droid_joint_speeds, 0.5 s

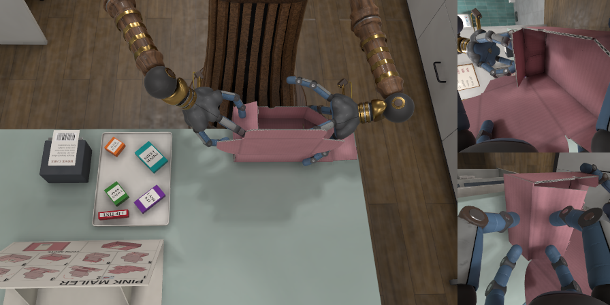R joints -79 -32 57 108 65 -68 -30, 473 -111 935, 7 67 -74, 65 53 55, 67, tips 0 -43 179, 45 2 179, 0 43 179, -43 0 179. L joints -14 -6 25 92 69 -101 -53, 469 77 956, -4 -93 -38, -69 30 -66, 195, tips 0 130 165, 126 0 168, 0 -128 166, -129 0 165. Torso joints 600. Base. Camera 1035 -171 2040, -40 4 -92, 2 100 4

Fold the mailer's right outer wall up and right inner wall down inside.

[-0.14, 0.09, -0.09, 0.02, -0.59, -0.05, 0.40, 0.67, 0.000, 0.004, -0.001, -0.008, -0.001, -0.003, 0.000, -0.005, -0.001, 0.006, 0.000, -0.002, 0.00, 0.00, 0.00, 0.00, 0.00, 0.00, 0.00, 0.00, 0.000, -0.024, 0.013, -0.033, 0.000, 0.017, 0.001, 0.035, 0.019, 0.032, -0.001, 0.018, 0.000, 0.000, 0.000, 0.000]
